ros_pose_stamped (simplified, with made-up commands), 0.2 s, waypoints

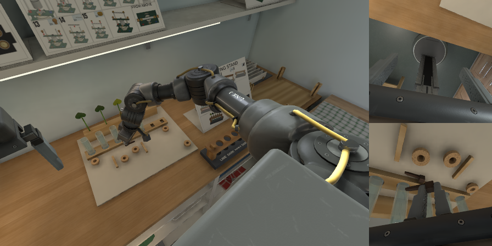R 665 -172 979, 33 19 -92, -52 86 -1, 14. L 380 75 1348, 0 0 -100, 0 -100 0, 110. Base. Head -40 46. Camera 112 -52 1615, 53 -45 -72, -64 -77 0
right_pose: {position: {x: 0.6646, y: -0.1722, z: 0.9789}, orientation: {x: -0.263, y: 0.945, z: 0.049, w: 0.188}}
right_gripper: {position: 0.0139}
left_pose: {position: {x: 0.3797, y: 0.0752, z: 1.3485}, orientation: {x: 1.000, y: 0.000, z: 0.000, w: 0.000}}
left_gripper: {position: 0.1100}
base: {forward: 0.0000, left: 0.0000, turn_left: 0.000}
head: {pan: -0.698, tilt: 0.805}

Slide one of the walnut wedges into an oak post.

right_pose: {position: {x: 0.6177, y: -0.2675, z: 0.9907}, orientation: {x: -0.370, y: 0.909, z: 0.069, w: 0.177}}
right_gripper: {position: 0.0000}
left_pose: {position: {x: 0.3795, y: 0.0756, z: 1.3485}, orientation: {x: 1.000, y: 0.000, z: 0.000, w: 0.000}}
base: {forward: 0.0000, left: 0.0000, turn_left: 0.001}
head: {pan: -0.690, tilt: 0.804}
